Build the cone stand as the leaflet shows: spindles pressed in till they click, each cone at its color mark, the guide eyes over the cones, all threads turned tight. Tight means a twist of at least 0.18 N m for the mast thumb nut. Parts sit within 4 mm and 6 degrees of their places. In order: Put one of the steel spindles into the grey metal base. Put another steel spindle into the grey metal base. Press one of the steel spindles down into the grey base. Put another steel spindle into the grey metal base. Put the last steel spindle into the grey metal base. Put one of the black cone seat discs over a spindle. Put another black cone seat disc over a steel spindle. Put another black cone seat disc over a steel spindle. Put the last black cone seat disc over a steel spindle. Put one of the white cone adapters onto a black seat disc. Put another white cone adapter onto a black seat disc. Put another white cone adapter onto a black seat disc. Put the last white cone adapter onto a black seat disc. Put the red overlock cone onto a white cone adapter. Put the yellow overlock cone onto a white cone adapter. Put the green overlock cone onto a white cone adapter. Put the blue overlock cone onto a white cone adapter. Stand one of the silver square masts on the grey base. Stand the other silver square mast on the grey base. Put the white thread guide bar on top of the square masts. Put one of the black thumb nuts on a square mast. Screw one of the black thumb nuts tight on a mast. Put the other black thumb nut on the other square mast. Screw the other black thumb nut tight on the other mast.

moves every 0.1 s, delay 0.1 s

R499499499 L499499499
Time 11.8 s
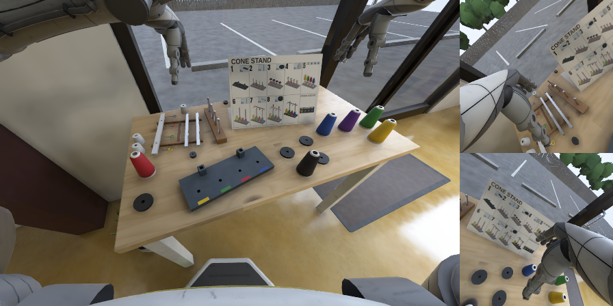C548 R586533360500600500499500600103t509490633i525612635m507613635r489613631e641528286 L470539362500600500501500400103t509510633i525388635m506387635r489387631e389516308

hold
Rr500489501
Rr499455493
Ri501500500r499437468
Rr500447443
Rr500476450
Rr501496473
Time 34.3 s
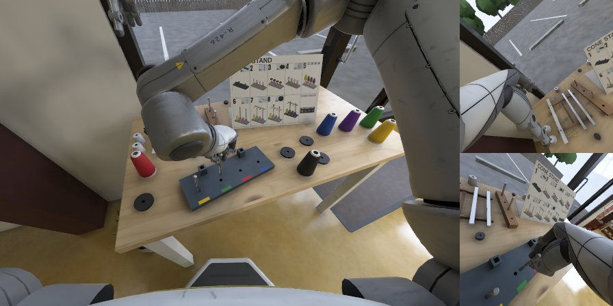C548 R496584318503600506553494585000t517541634i526556635m507558635r489547560e552494319 L445513362501600500519500402103t509510633i525388635m506387635r489387631e382502295

R501508499t501506498i499497499m499496498
hold
hold
Rt501507498
R501499499
R501500499
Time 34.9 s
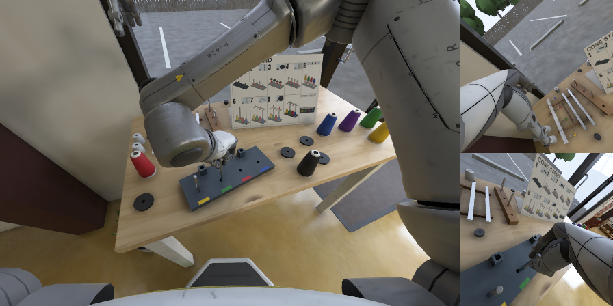C548 R496587317503600505554494584000t517541634i525557635m506558635r489547560e550497320 L445513362501600500519500402103t509510633i525388635m506387635r489387631e382502295

R500501499
R499502499
R499502499
R500503499
R501503499
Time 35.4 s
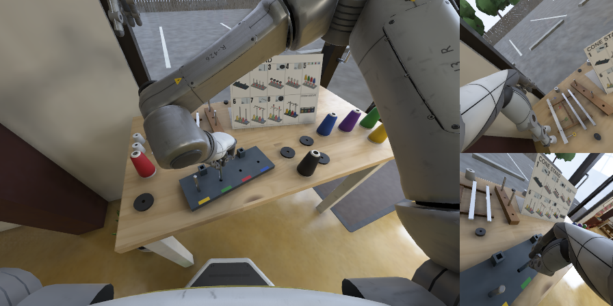C548 R496588317503600505554494584000t517541634i525557635m506558635r489547560e549498320 L445513362501600500519500402103t509510633i525388635m506387635r489387631e382502295

R501503499
R501504499
R501504499
R501503498
R500502498
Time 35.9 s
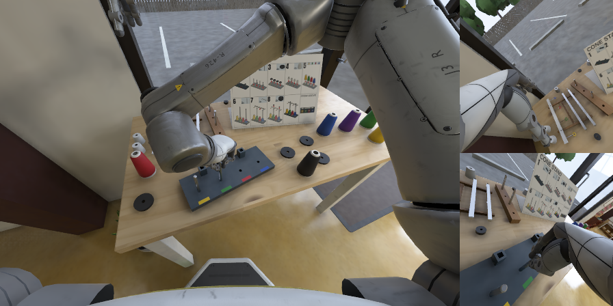C548 R496590317503600505554494584000t517541634i525557635m506558635r489547560e548499321 L445513362501600500519500402103t509510633i525388635m506387635r489387631e382502295

R500502498
R501502498
hold
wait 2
Rt502509497i499496499
R500501499t502515495i498493498m500493497
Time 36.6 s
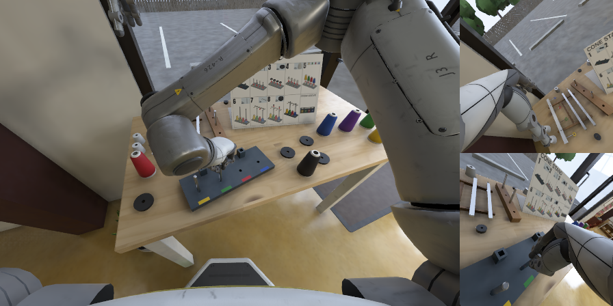C548 R495592317503600505554494584000t517541634i525557635m506558635r489547560e547500321 L445513362501600500519500402103t509510633i525388635m506387635r489387631e382502295

R500503499t501515494i498492497m500492496
R501504499t501516494
R501504499t501516494i498491496m499491496
R501504499t501516494i498492497
R501505499t502518493i498491496m499490495
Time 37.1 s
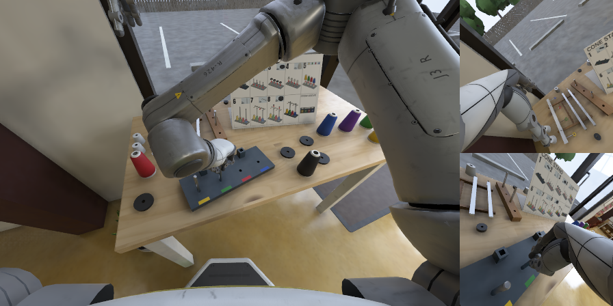C548 R495593317503600505554494584000t517542633i525556635m507558635r489547560e546501322 L445513362501600500519500402103t509510633i525388635m506387635r489387631e382502295

R501506499t502520492i497490496m499489495
R500507499t502521491i497489495m499488494
R500507499t501516493
R501506499t501515493
R502504499t501514494
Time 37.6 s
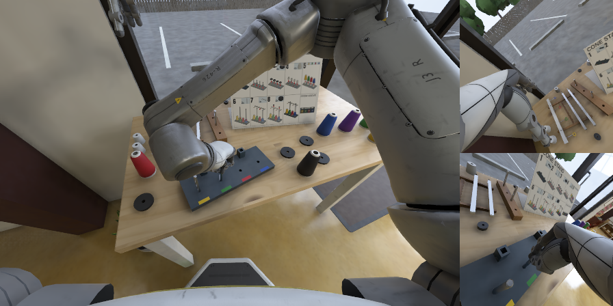C548 R495596317503600505554494584000t519550631i526554635m505551632r489547560e545503323 L445513362501600500519500402103t509510633i525388635m506387635r489387631e382503295

R502503500t501514494
Rt501514493
Rt501515493
Rt501515493
Rt501514494
R502500500t500507497i497494497m501501500r500499502
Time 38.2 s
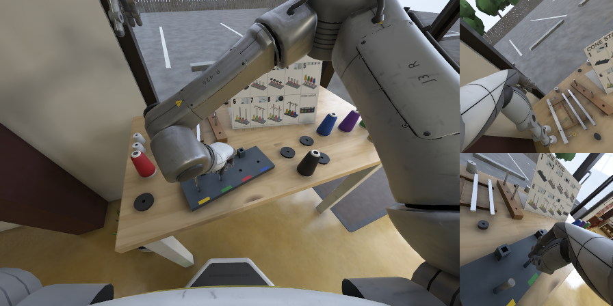C548 R495597317503600505554494584000t519550631i526556635m505550631r489547560e545504323 L446513362501600500519500402103t509510633i525388635m506387635r489387631e382503295

Rt498493502i499504500m501511503r500497507
Rt497484503i500511500m501518504r500499508
R502499500t497481504i500512501m501516504r500499506
R502499500t498487502i500513501m502517504r500499505
Ri500513502m502514503
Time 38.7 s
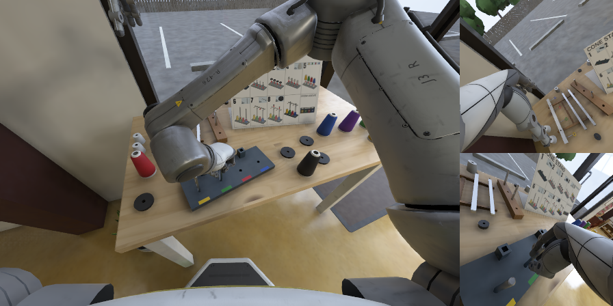C548 R495597317503600504554495584011t516534634i526562634m506561633r489545569e545504323 L446513362501600500519500402103t509510633i525388635m506387635r489387631e382502295

R503495501i500512502m502514503
R504489502i499512502m502514503
R503485501i499504501m501505501
R501482499i500496500m499495500
R499481498t500501500m499493499
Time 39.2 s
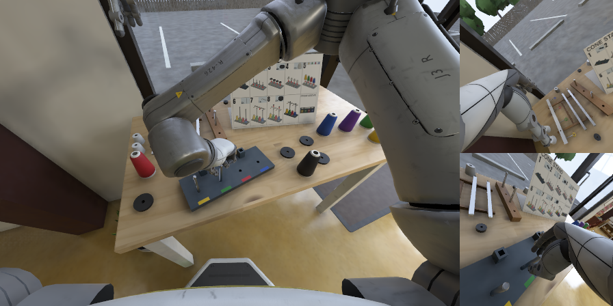C548 R495592317503600505554495584027t515532634i525575636m508576636r489543571e546501322 L446513362500600500519500402103t509510633i525388635m506387635r489387631e382502295

R500482498i500495499m499494499
R501485499
R502488500i500499500
R502492500
R501494499
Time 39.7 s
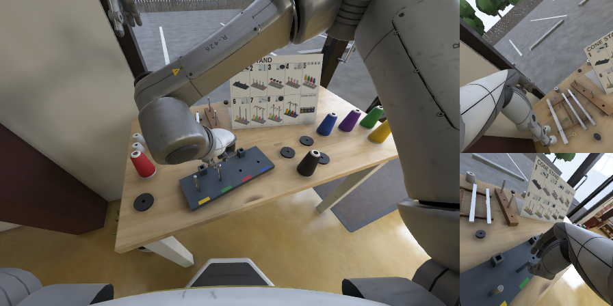C548 R495584317503600505554494584020t516533634i525569635m507569635r489543571e550496320 L445513362501600500519500402103t509510633i525388635m506387635r489387631e382503295

hold
hold
hold
hold
hold
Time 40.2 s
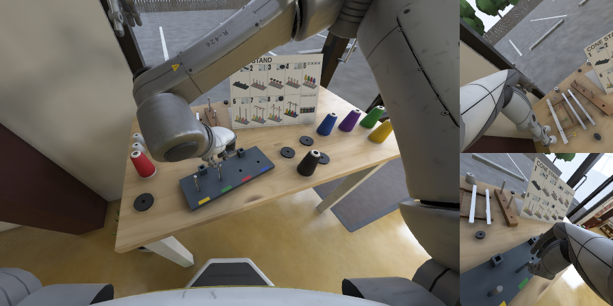C548 R495583317503600505554494584020t516533634i525569636m507569635r489543571e550495319 L445513362501600500519500402103t509510633i525388635m506387635r489387631e382502295

hold
R501500499
hold
hold
hold
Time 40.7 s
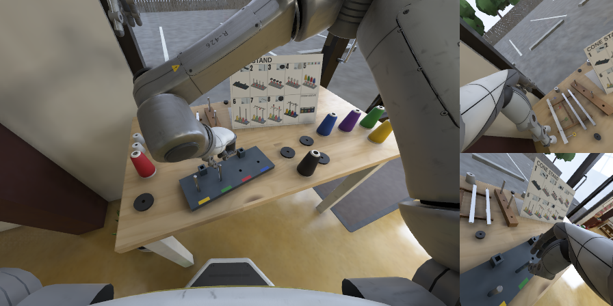C548 R495583317503600505554494584020t516533634i525569636m507569635r489543571e550495319 L445513362501600500519500402103t509510633i525388635m506387635r489387631e382502295

hold
Ri500501500
Rt501507500i501511502m500507503r500500502
Rt506534493i504545497m500525506r499500520
Rt511556480i503566484m500570495r496532553
Rt513560469i502564473m498581478r493589547
Rt509539475i499538477m498558476r493609510
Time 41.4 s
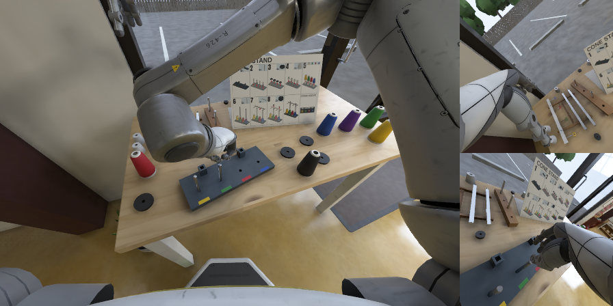C548 R495583317503600505554494584027t521563629i529612633m507601642r488545598e550495319 L445513362501600500519500402103t509510633i525388635m506387635r489387631e382502295

Rt504516487m498524483r496579479
Rt501503497m499506494
Rt501501497i496491508m499491507r500504496
Rt498486501i490458525m499451520r500475516
Rt495468494i491423526m500404500r504419517
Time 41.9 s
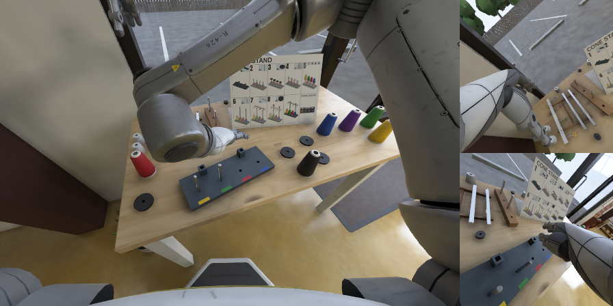C548 R495583317503600505554494584035t530601605i527648612m504657618r481655607e550495319 L445513362501600500519500402103t509510633i525388635m506387635r489387631e382502295

Rt494452485i495418513m502405458r507396477
Ri501444500m503443448r507423447
Rt498479485i502471496r504471450
hold
Ri500497499m500500494r500500494
